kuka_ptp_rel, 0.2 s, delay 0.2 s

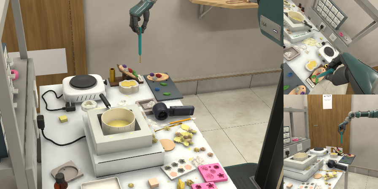R joints 73 84 -75 110 80 -53 14, 508 -344 260, -1 0 -100, 97 26 -1, 4, tips 14 36 124, 24 57 126, 6 54 125, -10 43 56, -22 41 51. Torso joints 725. Base. Camera 896 1092 831, -23 -82 -52, -97 26 2

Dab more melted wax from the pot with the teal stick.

PTP_REL {A1 3.26, A2 -6.76, A3 -2.01, A4 -10.02, A5 1.20, A6 -1.12, A7 -4.26}
GRIP(0.0)
SET_index({index_x -0.2, index_y -1.4, index_z 0.3})
